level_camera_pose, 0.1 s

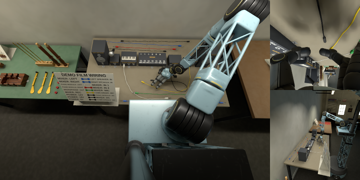R 222 1034 557, -48 85 23, -38 3 -93, 23, tips 0 -24 158, 30 123 159, 0 22 160, -30 125 157. Base. Head 0 69. Camera 1112, 0 93 36, 100 0 0
R555759389452585523462503407023t500500500i500500500m500500500r500500500 B500500500 E500500

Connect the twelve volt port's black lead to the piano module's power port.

R551758386451586514473500404023t500500501i500503498m500499500 E500499
